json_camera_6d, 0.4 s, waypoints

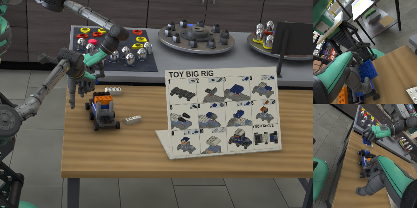R -270 -16 1788, -8 89 46, 23 -43 87, 51, tips 15 2 124, 15 92 125, 6 44 74, -10 40 66, -22 39 60. L -259 -96 2015, -9 88 47, 96 -5 27, 29, tips 16 -18 108, 16 -78 111, 6 -45 63, -10 -42 56, -22 -41 52. Base. Camera 969, 8 -89 -46
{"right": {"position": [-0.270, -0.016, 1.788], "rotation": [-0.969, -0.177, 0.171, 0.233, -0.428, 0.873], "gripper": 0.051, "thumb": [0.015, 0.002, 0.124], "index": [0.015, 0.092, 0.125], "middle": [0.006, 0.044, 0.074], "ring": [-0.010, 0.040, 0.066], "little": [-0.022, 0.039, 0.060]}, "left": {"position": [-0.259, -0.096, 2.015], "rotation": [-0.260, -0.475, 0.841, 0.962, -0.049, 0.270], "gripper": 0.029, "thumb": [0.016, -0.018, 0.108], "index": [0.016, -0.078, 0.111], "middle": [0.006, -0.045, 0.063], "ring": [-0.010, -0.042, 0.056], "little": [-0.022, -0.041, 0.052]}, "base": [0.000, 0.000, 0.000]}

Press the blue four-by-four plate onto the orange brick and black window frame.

{"right": {"position": [-0.270, -0.016, 1.788], "rotation": [-0.969, -0.178, 0.171, 0.233, -0.429, 0.873], "gripper": 0.051, "thumb": [0.015, 0.002, 0.124], "index": [0.015, 0.092, 0.125], "middle": [0.006, 0.044, 0.074], "ring": [-0.010, 0.040, 0.066], "little": [-0.021, 0.039, 0.060]}, "left": {"position": [-0.210, -0.081, 1.933], "rotation": [-0.275, -0.479, 0.834, 0.958, -0.061, 0.281], "gripper": 0.014, "thumb": [0.017, -0.025, 0.106], "index": [0.017, -0.070, 0.110], "middle": [0.006, -0.045, 0.063], "ring": [-0.010, -0.043, 0.056], "little": [-0.021, -0.041, 0.052]}, "base": [0.000, 0.000, 0.000]}
